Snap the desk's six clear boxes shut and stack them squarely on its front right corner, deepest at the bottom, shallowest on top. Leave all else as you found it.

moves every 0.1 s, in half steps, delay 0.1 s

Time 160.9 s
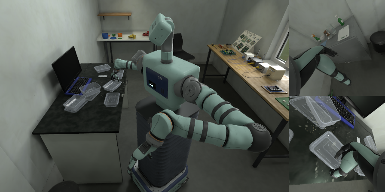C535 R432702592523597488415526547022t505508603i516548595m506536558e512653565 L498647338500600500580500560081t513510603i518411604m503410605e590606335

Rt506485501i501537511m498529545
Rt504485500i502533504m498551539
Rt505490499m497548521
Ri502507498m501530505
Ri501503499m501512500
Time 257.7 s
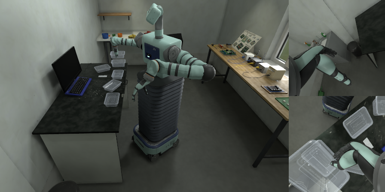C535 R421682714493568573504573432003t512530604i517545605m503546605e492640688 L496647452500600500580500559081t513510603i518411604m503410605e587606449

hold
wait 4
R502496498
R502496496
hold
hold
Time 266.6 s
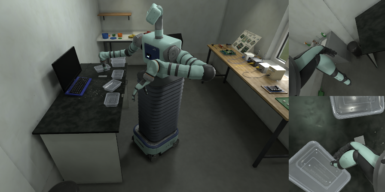C535 R384714685462567564535574443004t513530605i518545605m504546605e461657669 L495647452500600500580500559081t513510603i518411604m503410605e588606449

hold
R502492500500498500500
R502488498
R506476498
R508460499498500502500
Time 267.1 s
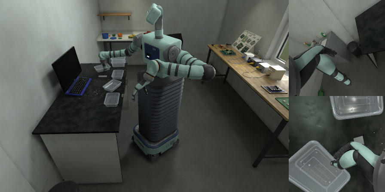C535 R384711685461567563535574443003t513530604i518545605m504546605e462656670 L495647452500600500580500559081t513510603i518411604m503410605e588606449

R508444499e511488517
R510428499498500502500e509482519
R512414503e506470526
R512402507500502500500e502458530
R513402511500506500500
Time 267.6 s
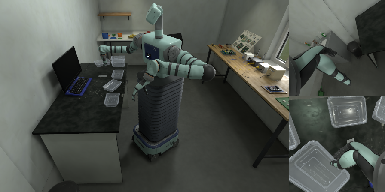C535 R387691685460567562534574442003t513530604i518545605m504546605e465649677 L496647452500600500580500559081t513510603i518411604m503410605e588606449

R519404517500508500500
R530414526500512498500
R540426535500516498500
R553444543500522500500e536466528
R565462552500526500500t501513495i499490496e549478525
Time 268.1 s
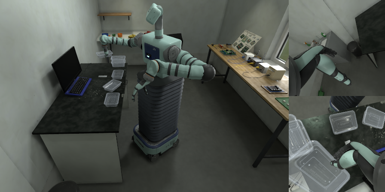C535 R396670693469567567526574438003t513530604i518545605m504546605e471636686 L495647452500600500580500559081t513510603i518411604m503410605e587606449

R570478561500528500500e557486522
R574490565500530498500e561490518
R572502561500530498500e555498511
R563510552500526500500e550508505
R552514541502520500500e538512500
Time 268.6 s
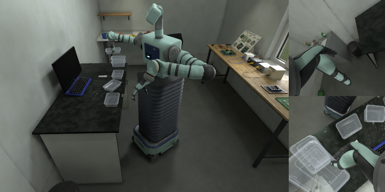C535 R416669709487568572509573432003t512530604i517545605m504546605e487635690 L496647452500600500580500559081t513510603i518411604m503410605e587606449

R536516530502514498500
R523516519500510498500
R511516509
R504508502
R502502498502500500500
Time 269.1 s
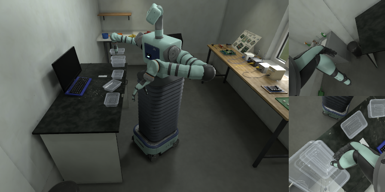C535 R422673714493568573504573432003t512530604i517545605m504546605e491638689 L496647452500600500580500559081t513510603i518411604m503410605e587606449

R502498498
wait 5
R500496498
hold
hold
R500500500
R502510500498500502500
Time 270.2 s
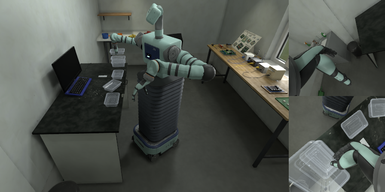C535 R421674714493567574504574433003t512530604i517545605m504546605e491638689 L496647452500600500580500559081t513510603i518411604m503410605e587606449

R502524500498502504500
R502540502498502504500
R502550502500502504500
R502540500500500504500e503538480
R502526498
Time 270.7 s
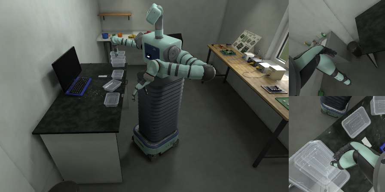C535 R422684714492568573501573432003t512530604i517545605m504546605e492647685 L496647452500600500580500559081t513510603i518411604m503410605e587606449

R502514500
R502506500
hold
hold
hold
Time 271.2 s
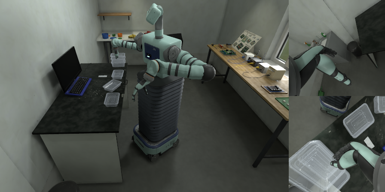C535 R422687714492569572501573431003t512530604i517545605m504546605e492649684 L496647452500600500580500559081t513510603i518411604m503410605e587606449

Rt500507498i500495498m500498499
Rt500499500i500499500m500499500
Ri500501500m500501500
Rt500499500i500502500m500502500
Rt500499500i500503500m500503500
Rt500498500i500503500m500504500
Rt501492500i500510500m500509500
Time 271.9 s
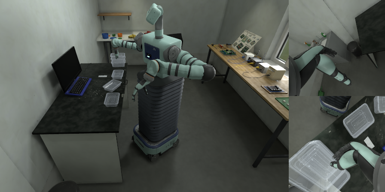C535 R422687714492568572501573431008t512527605i518547606m504548605e492649684 L496647452500600500580500559081t513510603i518411604m503410605e587606449

hold
Rt501496500
hold
Rt500501500
hold
hold
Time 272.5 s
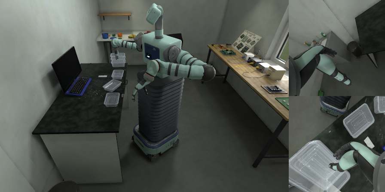C535 R422687714492568572501573431023t513522605i518557605m504557605e492649684 L496647452500600500580500559081t513510603i518411604m503410605e587606449

hold
R502492494
R503486486
R503482476500496500500
R502480466500492500500
R503484458500484498500
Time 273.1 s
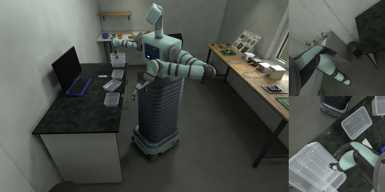C535 R422684709489568572503573432023t513522605i518557605m504557605e493647685 L496647452500600500580500559081t513510603i518411604m503410605e587606449

R503492452500476498500
R501500450500470500500e512514493
R499508448498466500500e511520489
R499510448500464498500e511518489
R499510450500464498500
